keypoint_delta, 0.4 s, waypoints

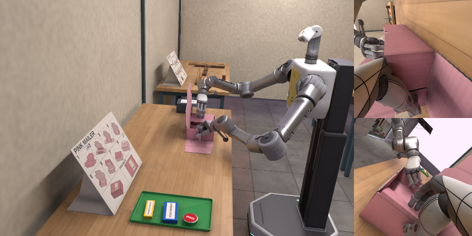R 179 711 1905, -12 95 -30, -10 -31 -95, 35, tips 14 25 133, 25 75 134, 6 77 134, -12 76 132. L 129 749 1686, -81 57 12, -14 0 -99, 0, tips 18 -44 122, 20 -57 123, 7 -49 67, -11 -47 60. Base. Camera 784, 1 36 93, 100 -3 0

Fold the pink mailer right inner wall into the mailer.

R495530463509494560509528585t500506499i500500500m500501500r500498500 L501509499497495501498495501t503476487i505521485m500500500r500501500 B500500500
